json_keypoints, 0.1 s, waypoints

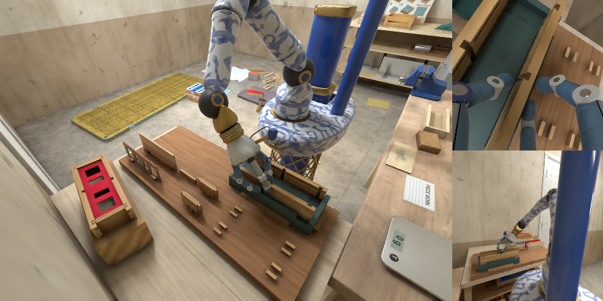R 481 138 103, -2 65 -76, 100 0 -3, 28, tips 0 -28 146, 17 10 146, -16 10 145. Base. Camera 824 308 544, -57 -50 -65, -65 76 -1
{"arm": {"points": [483.5, 59.7, 193.4, 456.8, 138.0, 103.2, 504.5, 138.2, 101.9], "thumb": [0.0, -27.7, 146.5], "index": [16.9, 10.1, 145.9], "middle": [-15.5, 9.7, 145.4]}, "base": [0.0, 0.0, 0.000]}

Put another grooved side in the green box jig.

{"arm": {"points": [482.2, 60.1, 195.3, 454.3, 137.5, 104.3, 505.2, 137.8, 103.2], "thumb": [0.0, -24.0, 146.5], "index": [18.4, 10.8, 146.0], "middle": [-18.6, 11.2, 146.1]}, "base": [-0.3, -0.2, 0.000]}
